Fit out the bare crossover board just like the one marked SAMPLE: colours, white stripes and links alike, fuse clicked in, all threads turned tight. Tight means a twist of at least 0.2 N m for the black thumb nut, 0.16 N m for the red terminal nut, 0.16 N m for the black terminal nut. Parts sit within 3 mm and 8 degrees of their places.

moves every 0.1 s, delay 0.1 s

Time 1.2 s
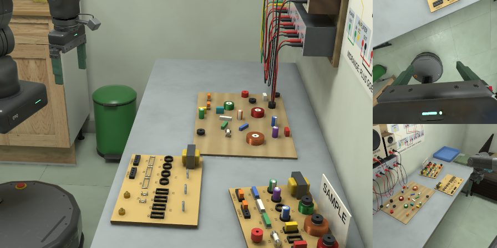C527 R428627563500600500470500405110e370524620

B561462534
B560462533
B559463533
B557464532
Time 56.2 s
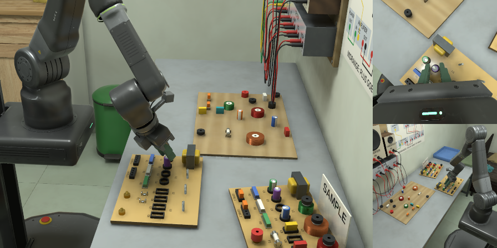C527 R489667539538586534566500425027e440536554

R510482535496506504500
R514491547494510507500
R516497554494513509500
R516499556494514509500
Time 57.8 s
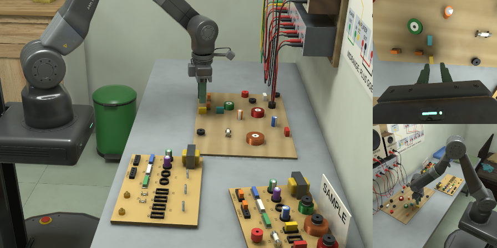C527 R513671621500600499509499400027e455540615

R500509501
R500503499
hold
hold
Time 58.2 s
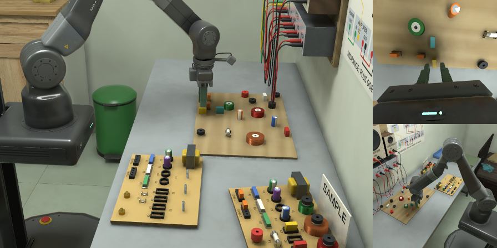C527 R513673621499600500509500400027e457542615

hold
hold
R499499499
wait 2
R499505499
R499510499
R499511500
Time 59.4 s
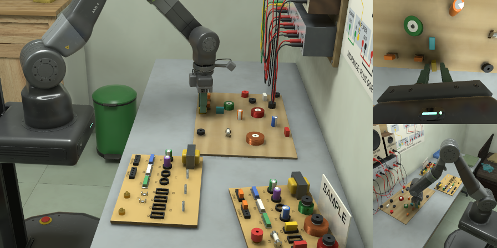C527 R513679621499600500509500400027e460545617

hold
hold
R499499500500500500481
hold
hold
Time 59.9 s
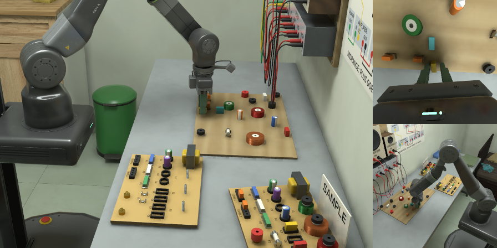C527 R513679621499600500509500400027e460545617

hold
hold
hold
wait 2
R500491499
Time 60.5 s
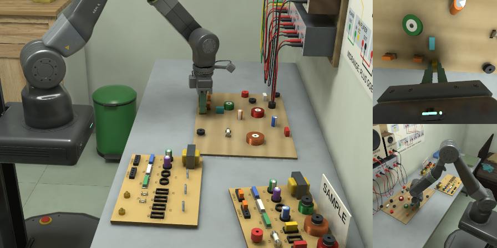C527 R513679621499600500509500400011e460545617

R500483499
R499474499
R498470496
R495469482
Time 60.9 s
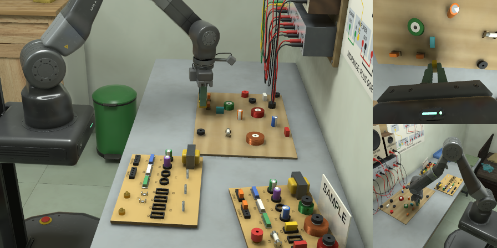C527 R513668620500600500509500400011e454540614

R491473465500501500500
R487483450500502500500
R484493441500502500500
R484499438500503500500
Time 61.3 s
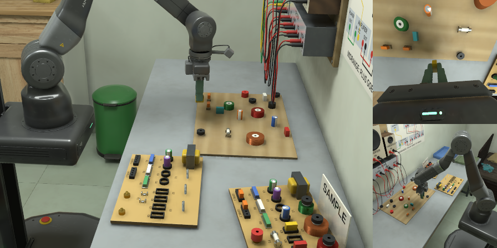C527 R508662601500600501506501400011e448533603

R484500437499503500500
R485499437499503500500
R484499437499502500500
R484500437499502500500
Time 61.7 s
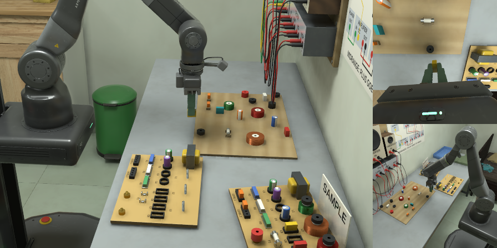C527 R502662574500600501502501400011e446532590

R484500437499503500500
R484500437499503500500
R484500437499503500500
R485500437
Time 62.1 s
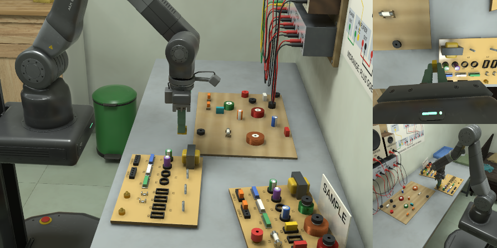C527 R495662548500600501498501400011e445532577

R485499437499502500500
R484500437499503500500
R484501438499503500500
R486506444499502500500
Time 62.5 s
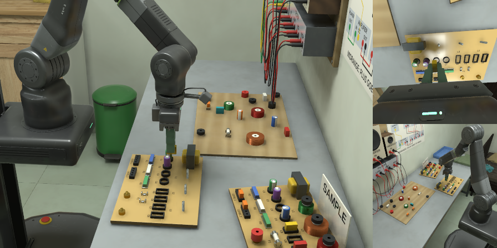C527 R488662521500600501494501400011e444534564

R489512453499502500500
R493520469
R496525484
R498524496
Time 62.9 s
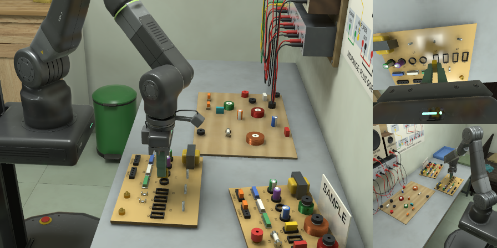C527 R485670506500600500493500400011e448540553

R499518500
R500510501
hold
hold
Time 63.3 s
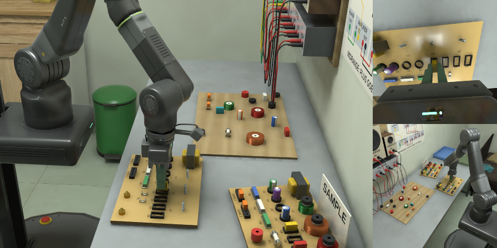C527 R485675506500600500493500400011e451543551

hold
R499499501
hold
R499499502
hold
R499499502
hold
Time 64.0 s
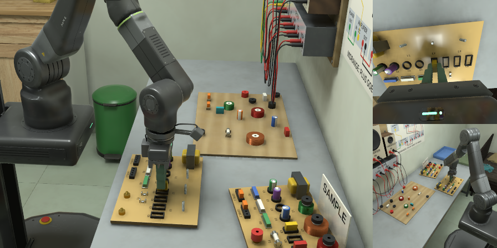C527 R485675507500600500493500400011e451543551

hold
R500500501
R500501501
R499503501
R499504501
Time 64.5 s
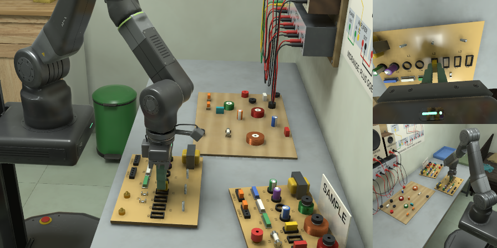C527 R485677507500600500493500400011e451543551

R499505501
R499505501
R499503501
hold
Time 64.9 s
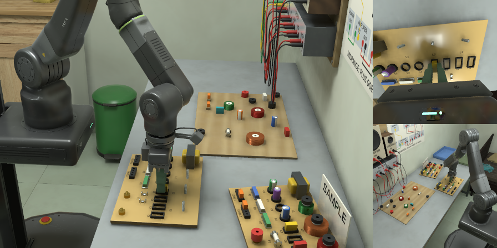C527 R485678507500600500493500400011e452544550

hold
R499500501500500500510
hold
hold
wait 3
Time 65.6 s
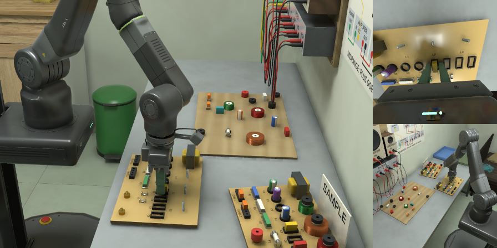C527 R485679507500600500493500400021e452545550

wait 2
R500491501
R500481501
R503473504
R508471508500498499505
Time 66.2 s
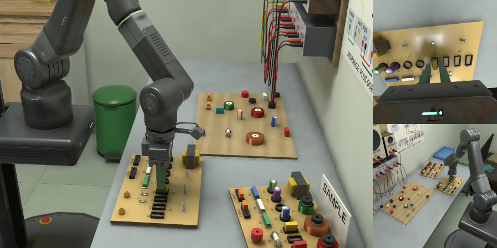C527 R485672507500600500493500400021e449541553

R523476520499491497500
R538484531499482494500
R547492539499476492500
R549496540500474491500
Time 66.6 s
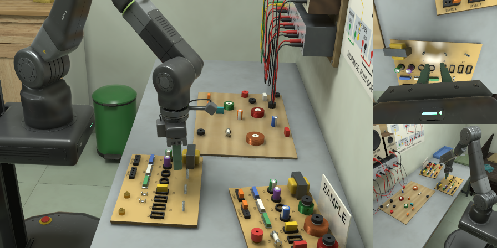C527 R500665518508600500515498401026e449538562

R550498541501474490500
R550499542503473490500
R549499543504473490500
R549500543504473490500
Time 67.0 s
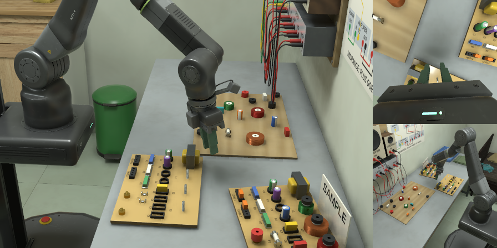C527 R524664538521597510556496417026e456540568

R549499543505473491500
R549499543506473492500
R548499543507474492500
R547499544507474492500
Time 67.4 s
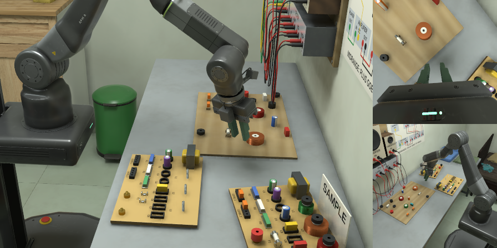C527 R545664556525593527583494444026e466547572

R547498544508473493500
R547498543509473495500
R546499543509474496500
R544501542509475496500
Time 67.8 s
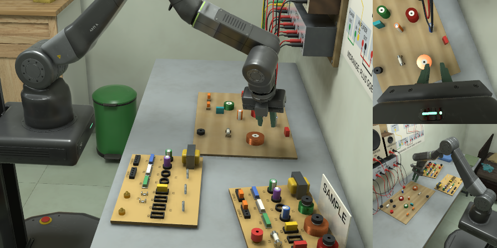C527 R563663572518588544596493475026e479560575

R539508537508480497500
R531515529506486498500
R518519517504492499500
R508518507
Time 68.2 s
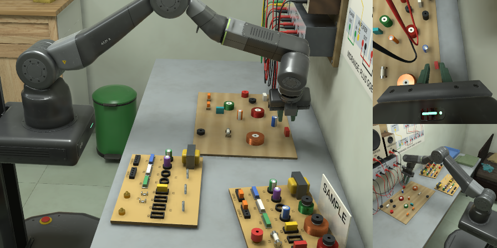C527 R577670585509583554600492497026e491577577

R502511502
hold
hold
hold
hold
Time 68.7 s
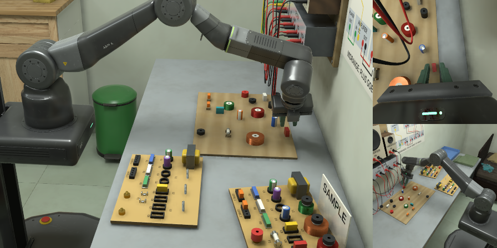C527 R577672585509583555600491497026e492580577

R499499499
hold
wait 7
R499505501
R498511502
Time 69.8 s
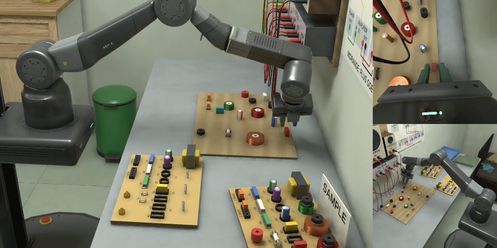C527 R577673585509583555600491497026e492580577

R498512503
R499509501
R499507500
R499505500
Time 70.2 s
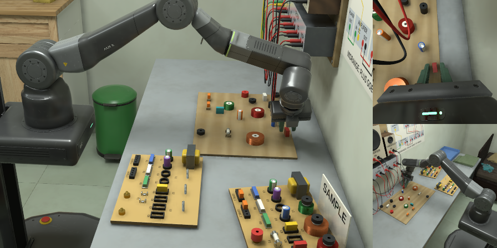C527 R577677586509583555600491497026e493582577

R499502500
hold
R499499500500501500482
hold
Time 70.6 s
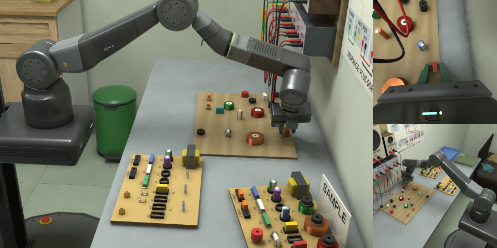C527 R577678586509583555600491496026e493582577

hold
hold
hold
hold
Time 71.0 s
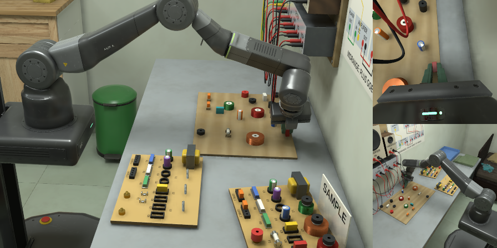C527 R577678586509583555600491496011e493582577

hold
R499499500500500500497
R499499500500500500497
R500499500500500500497
R500499500500500499504
R499500501
hold
R499499500
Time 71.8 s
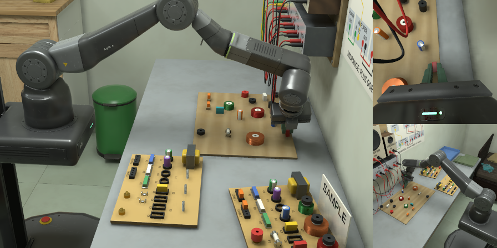C527 R577678586510583555599491496011e493582577

hold
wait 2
R499491501
R499483500
R499475495
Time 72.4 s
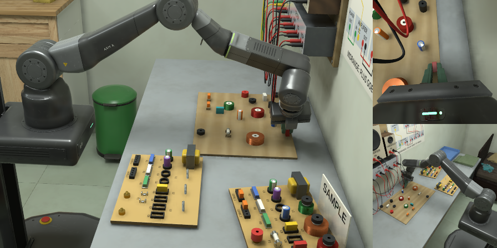C527 R577676586510583555599491496011e492580577

R498472489
R490470480500502501500
R479473471500506501500
R468481462500513501500
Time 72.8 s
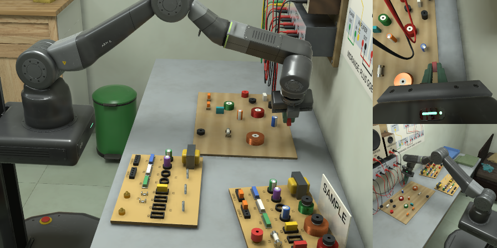C527 R574665579511583554599491493011e487571574

R460491459500519501500
R455497457500522501500
R454499456500523502500
R454500456500523502500
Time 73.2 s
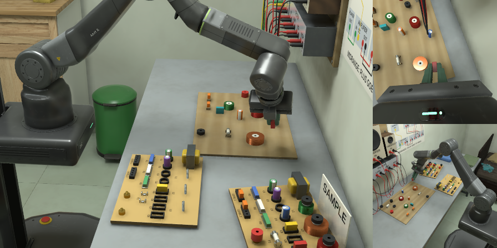C527 R557661562525583550594492465011e472555566

R455500456500523502500
R455499456500523502500
R454499455500523502500
R454499455501523501500
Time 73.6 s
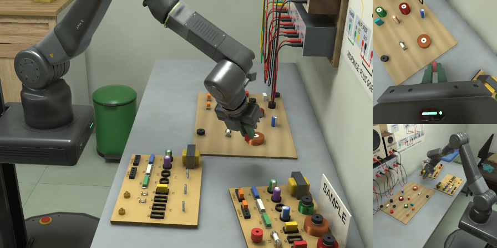C527 R538661542538584539576495436011e459546558

R453499456501523501500
R453499456501523501500
R454499455501523501500
R453500455500523501500
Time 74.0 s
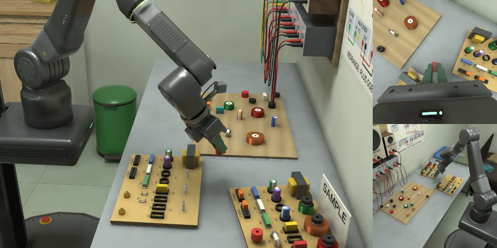C527 R515661520550583524546498411011e446540552

R453500455501523501500
R453500456501523501500
R454500456501523501500
R458505460500520501500
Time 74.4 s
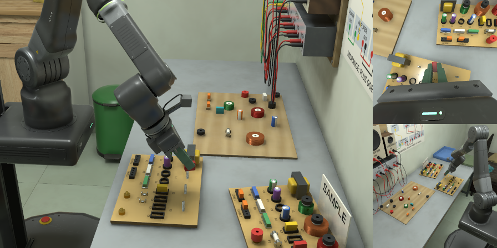C527 R495661501555584507513500401011e435537546

R464512467500515501500
R477520479500508501500
R488525490500503500500
R496524497
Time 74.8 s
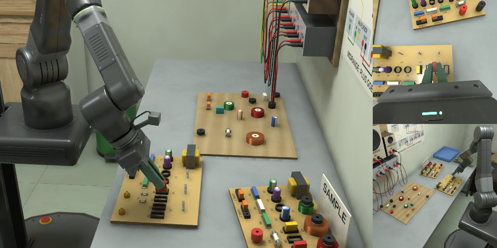C527 R485668491554584500499500400011e433540538

R499518500
R500510502
hold
hold
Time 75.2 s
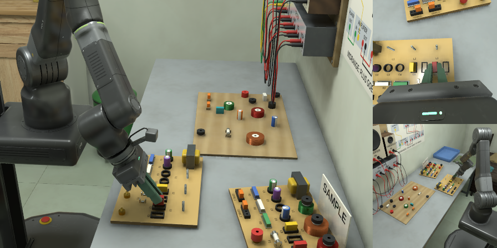C527 R484675491555584499499500400011e435543534

hold
hold
hold
R500499501
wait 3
R500499501500503500500
R500500501500506500500
R500500501500505500500
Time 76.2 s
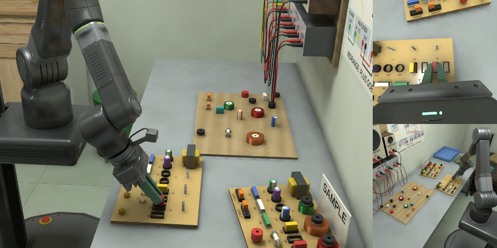C527 R484674491554584498496500400011e435543535

R500501501
R500503501
R500504501
R500505501
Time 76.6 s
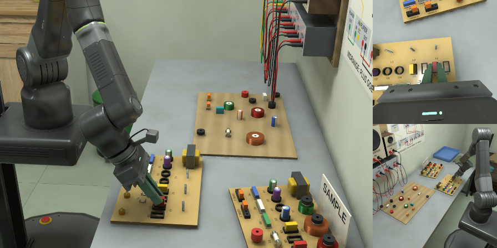C527 R485676491554584496493500400011e435544534

R499505501
R499503501
hold
hold
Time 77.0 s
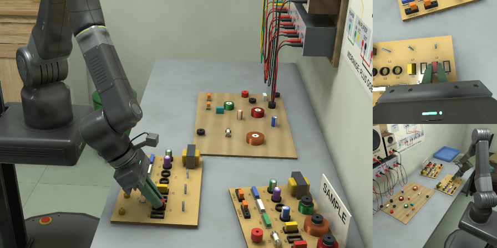C527 R485677491555584496493500400011e436545533

R500500501500500500510
hold
hold
hold
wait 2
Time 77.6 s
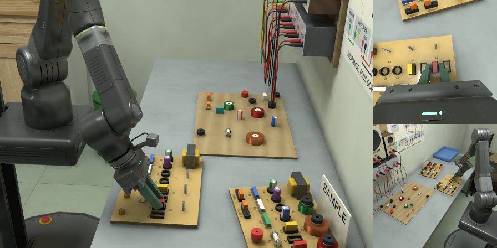C527 R485678491554584496493500400021e436545533

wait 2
R499491501
R499481501
R501473505
R504471512500500501505
